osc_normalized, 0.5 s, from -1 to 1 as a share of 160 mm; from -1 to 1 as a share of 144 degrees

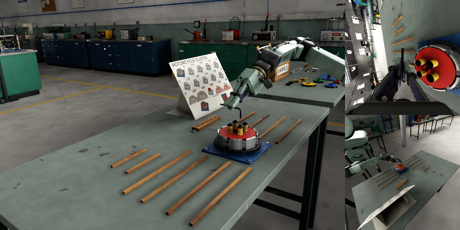R 486 506 166, -1 84 -55, 2 -55 -84, 4. Base. Camera -206 1265 468, 77 -55 -31, -59 -80 -4

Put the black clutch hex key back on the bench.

[0.223, -0.379, -0.081, -0.076, 0.010, -0.075, 1.00, 0.000, 0.000, 0.000]
